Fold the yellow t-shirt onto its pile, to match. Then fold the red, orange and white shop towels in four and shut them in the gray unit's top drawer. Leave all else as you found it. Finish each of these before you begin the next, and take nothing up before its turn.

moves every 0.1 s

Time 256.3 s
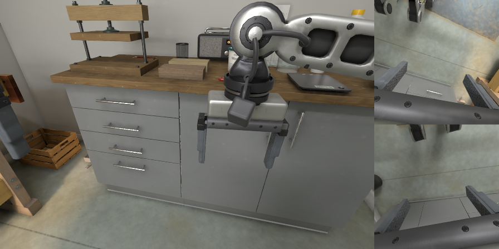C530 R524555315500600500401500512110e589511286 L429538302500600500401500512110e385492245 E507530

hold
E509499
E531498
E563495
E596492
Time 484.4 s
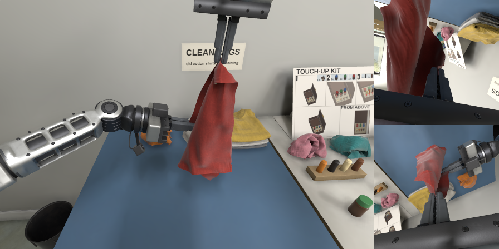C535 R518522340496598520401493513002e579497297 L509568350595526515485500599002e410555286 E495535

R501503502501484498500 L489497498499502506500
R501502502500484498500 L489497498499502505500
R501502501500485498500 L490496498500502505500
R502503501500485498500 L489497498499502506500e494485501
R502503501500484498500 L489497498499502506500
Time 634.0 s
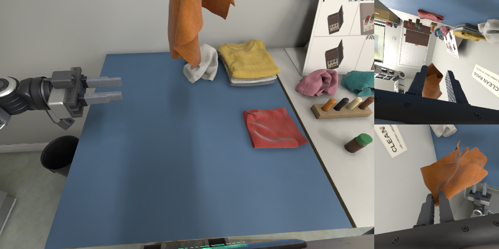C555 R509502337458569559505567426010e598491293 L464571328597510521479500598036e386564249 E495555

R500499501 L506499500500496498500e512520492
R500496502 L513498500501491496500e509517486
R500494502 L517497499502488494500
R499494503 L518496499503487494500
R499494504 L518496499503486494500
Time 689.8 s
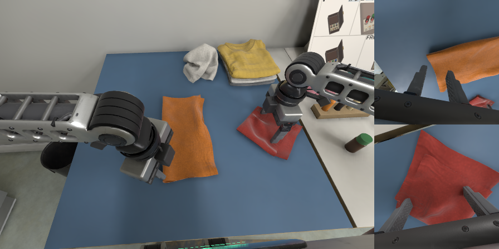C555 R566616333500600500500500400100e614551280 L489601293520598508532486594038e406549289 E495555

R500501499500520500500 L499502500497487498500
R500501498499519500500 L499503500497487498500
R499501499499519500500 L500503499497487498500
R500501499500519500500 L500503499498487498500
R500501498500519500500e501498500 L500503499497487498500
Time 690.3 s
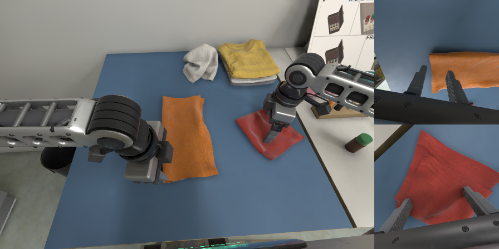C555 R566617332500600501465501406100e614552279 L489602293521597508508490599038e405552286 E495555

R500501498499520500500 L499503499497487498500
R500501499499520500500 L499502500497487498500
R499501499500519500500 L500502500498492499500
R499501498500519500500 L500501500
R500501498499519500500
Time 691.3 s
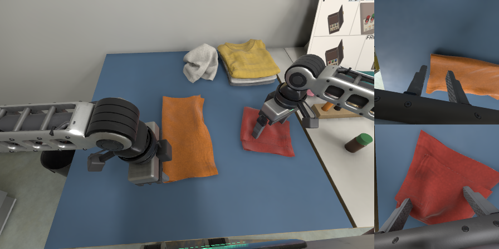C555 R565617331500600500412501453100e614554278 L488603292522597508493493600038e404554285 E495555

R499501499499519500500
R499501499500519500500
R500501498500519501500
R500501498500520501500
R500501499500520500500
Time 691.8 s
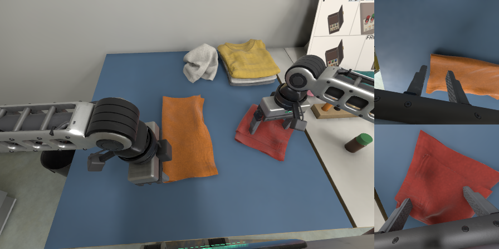C555 R565617330500600500401500487100e614555277 L488603293522597508493493600038e404554285 E495555

R499501499500519500500
R499501499500519501500
R500501499500519501500
R500501499499519500500
R499501498499519500500
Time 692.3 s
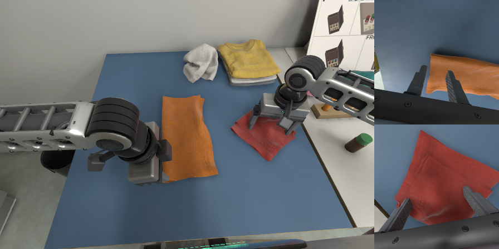C555 R565617330501600500402501521100e613556277 L488603293522597508493493600038e404554285 E495555

R499501498500520501500
R499501499500520501500
R499501499500519500500
R499501499500519500500e501499500
R499501499500519501500
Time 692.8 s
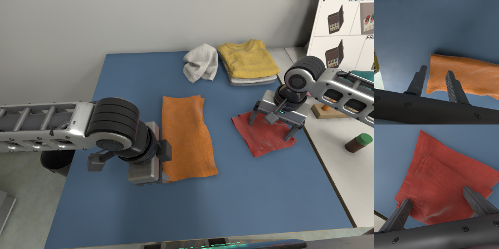C555 R565616329501600500416501555100e613557276 L488603293522597508493493600038e404554285 E495555

R500501499500518501500
R499501499500511500500
R499501500500504500500
hold
hold
hold
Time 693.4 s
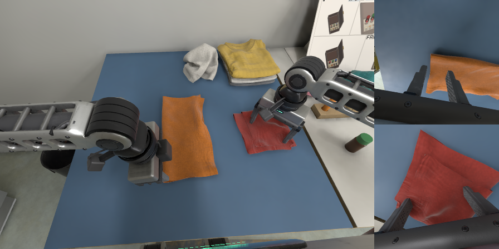C555 R565616329500600499425501566100e613557276 L488603293522597508493493600038e404554285 E495555

R499491499
R498481499
R498475499
R497476498501499500496
R495483496501493501500
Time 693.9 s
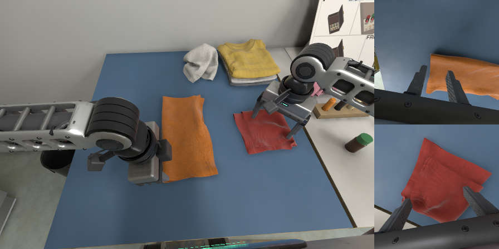C555 R564608328500600500424500565100e614555276 L488603292522597508493493600038e404554285 E495555

R492490495500487502493
R490494494500483502500
R489495494501483502496
R489495494501483502500
R490494494501483502497
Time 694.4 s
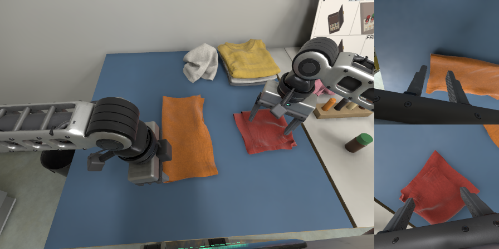C555 R559603325497600501409497541089e615554277 L488603293522597508493493600038e404554285 E495555

R490494493501483502500
R490494493500484502496
R490494493500484502500
R490494494501483502497
R490495493501483502500
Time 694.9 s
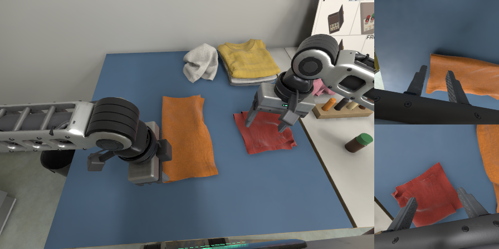C555 R553600321493600501401493511079e614553277 L488603292522597508493493600038e404554285 E495555

R489495493500483502496
R489494493500483502500
R490494494501483502497
R489498492502483502500 L500501500
R486501491503482502497 L500502500
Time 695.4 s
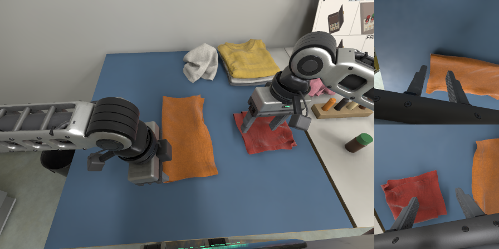C555 R548598318489599500403489480072e613553279 L488603293522597508493493600038e404554285 E495555

R485502491503482501500 L500503500
R485502491503482501497 L500504500499500500503
R486502491503482502500 L500504500
R486502491503482502500 L500503499
R485503491503482502500 L500503499
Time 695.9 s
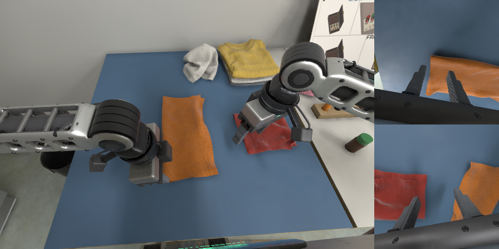C555 R540599313486599501415489448066e611555280 L488605292522597507493494600041e404554284 E495555

R485503491503482501495 L500503500
R485502491504482501500 L500503500499500500500
R485501491504482502497 L500503500
R485502491503482502500 L500503500
R486503491503482502497 L500504500500500500503
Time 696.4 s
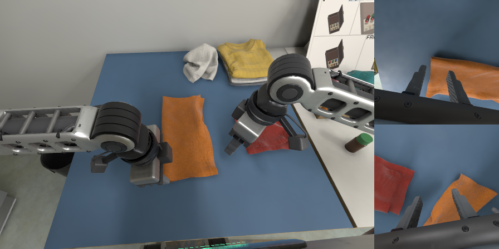C555 R532600308483598503438491422058e608558282 L488606292522597506493495600041e404555284 E495555

R486502491503482501500 L499504500
R485502491503482501497 L499503500499500500500
R485502491503481502500 L500503500
R485503491503482502500 L500503500
R485506491504483501500 L500503500
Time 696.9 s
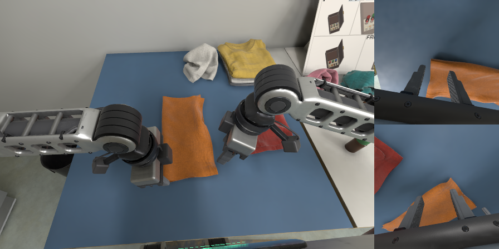C555 R524601303479598502468495406052e604560285 L488608292522597505493496600044e404556283 E495555

R484510491504483501497 L500504500
R484512491504483502500e492504504 L501504500
R485512491504483502500 L501504500
R485512492504483501500 L500504500
R485512492503485501500 L500505500
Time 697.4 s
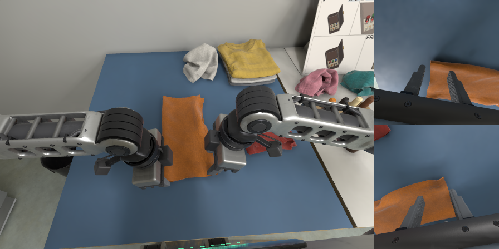C555 R516607298476597502499502400049e599563287 L488610292522597505493496600044e404557283 E495555

R490512495502491501500 L500507500
R496512497 L501509500
R499512499500499500500 L501509500
R499512499 L500509500
R499512499 L500509500
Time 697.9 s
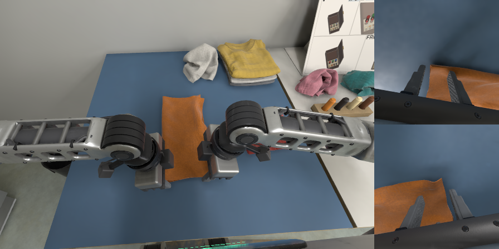C555 R513614297476597502508504400049e597566286 L489615292522597505493496600044e405559282 E495555

R499511499 L500509500
R500507499 L500506500
hold
R500500500500500500497
R500500500500500500509
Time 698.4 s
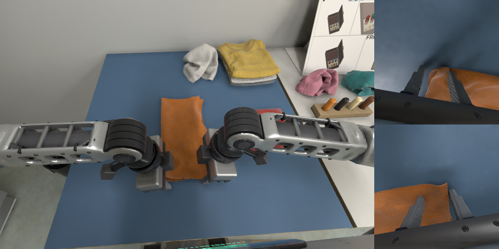C555 R512617296476597502508504400046e597567285 L489617292522597505493496600044e405560281 E495555

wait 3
L500502500
hold
L500503500
hold
hold
R500500502 L500503501
R500500503500500500493 L500503502500500500495
R499500503 L500503503
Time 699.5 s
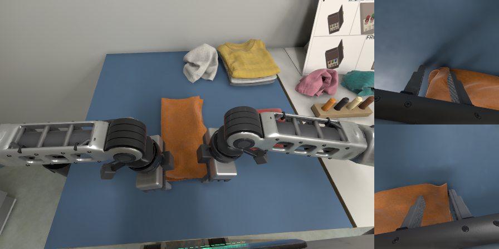C555 R513617297476597502508504400041e597567286 L489617293522597505494497600044e405560282 E495555

R499500503500500500494 L500503504500500500489
R500500504 L500503504
R500501504500500500495 L499503504500500500494
R500501503 L499503504
R499500503500500500494 L499503503500499500496
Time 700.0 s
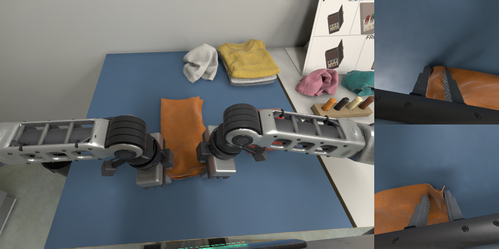C555 R512617299476597502508504400030e597567286 L489617294522597506494496600027e405559282 E495555

R500500504 L499503504
R500501504500500500494 L499503503499500500495
R500501503 L499503504
R500500503500500500495 L499503503499500500494
R500501504 L499503504
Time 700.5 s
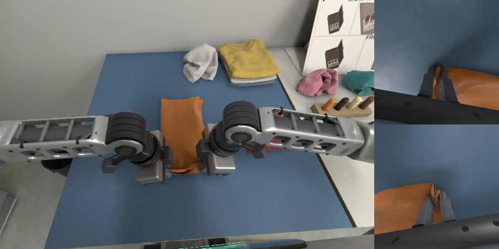C555 R512617300476597502508504400013e597567287 L489617296523597505494496600012e405559282 E495555

R500501504500500500495 L499503504500499500497
R500500504 L499503504
R500501503
R500501502 L499503502
L499503502500500501500
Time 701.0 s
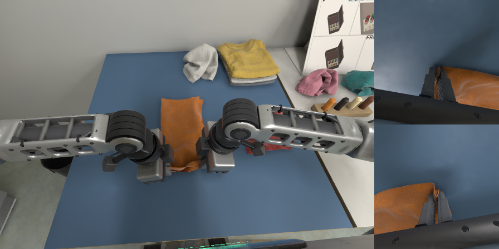C555 R512617302475597502508504400007e596566287 L489617297523597506493496600008e405559282 E495555

R500501501500500500495 L499503501500500501495
L499503501
hold
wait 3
R500488503 L498490503
R500476504 L498477506e498486507
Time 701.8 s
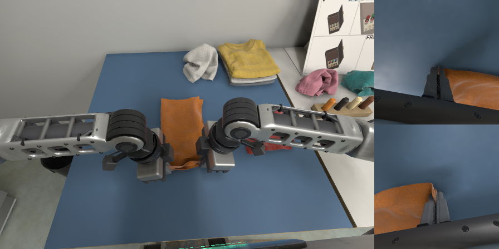C555 R512615302475597502508504400003e596566287 L488615298523597506493496600003e405558283 E495555

R500469505 L499469508e499482509
R500471504 L499470507e499484508
R500482503 L500481504
hold
L500500500
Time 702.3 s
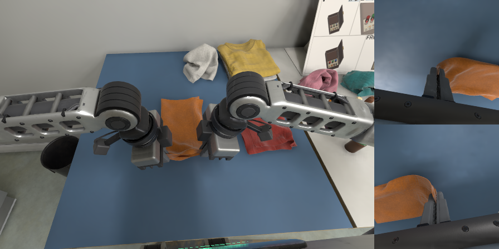C555 R512604304475597502508504400003e596562291 L488604300522597506493496600003e405552286 E495555

hold
R500499501 L499499501
R499488508 L499488509
R499477515502500500500 L499477517501500500500
R499471519 L499471521502500500500
R499471519502501500500 L498471520503500500500
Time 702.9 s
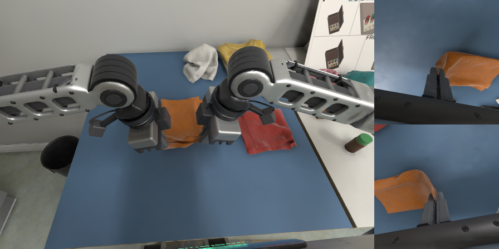C555 R512594310475597504508506400003e595558294 L488595307523597508493494600003e405548288 E495555

R499471520502501500500 L498471521
R499471519503500500500 L499471521502500501500
R500469518503500500500 L499469520503500501500
R500468517503500500500 L500468518503500500500
R500468517503500500500 L499468517503500500500
